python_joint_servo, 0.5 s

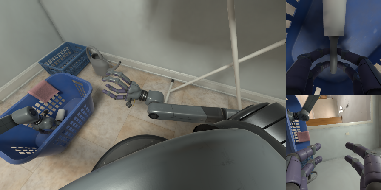R joints -4 57 -44 130 44 22 -5, 530 -11 469, 58 77 25, -8 -25 97, 71, tips 22 -45 175, 22 45 176, -22 45 176, -22 -45 176. L joints 67 48 -119 47 -67 48 -112, 619 469 55, -1 0 -100, -27 -96 1, 13, tips 22 16 175, 22 -17 175, -22 -18 174, -22 17 174. Torso joints 103. Camera 116 -28 913, 52 -22 -83, -40 -92 0
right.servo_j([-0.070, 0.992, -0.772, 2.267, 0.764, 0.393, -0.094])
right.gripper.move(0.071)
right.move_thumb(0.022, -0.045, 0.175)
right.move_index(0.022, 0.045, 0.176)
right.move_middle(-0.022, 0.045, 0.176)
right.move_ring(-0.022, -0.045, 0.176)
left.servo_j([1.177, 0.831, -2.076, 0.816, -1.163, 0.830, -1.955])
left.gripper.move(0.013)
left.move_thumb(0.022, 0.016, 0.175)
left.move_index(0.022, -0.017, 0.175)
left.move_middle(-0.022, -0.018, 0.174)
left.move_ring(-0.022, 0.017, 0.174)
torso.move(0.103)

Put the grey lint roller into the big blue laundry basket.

right.servo_j([-0.069, 0.993, -0.774, 2.266, 0.763, 0.395, -0.093])
right.move_thumb(0.022, -0.045, 0.176)
right.move_index(0.022, 0.046, 0.176)
right.move_middle(-0.022, 0.046, 0.176)
right.move_ring(-0.022, -0.046, 0.176)
left.servo_j([1.156, 0.820, -2.070, 0.797, -1.157, 0.809, -1.964])
left.gripper.move(0.001)
left.move_thumb(0.022, -0.003, 0.166)
left.move_index(0.022, 0.012, 0.160)
left.move_middle(-0.022, 0.007, 0.163)
left.move_ring(-0.022, -0.007, 0.164)
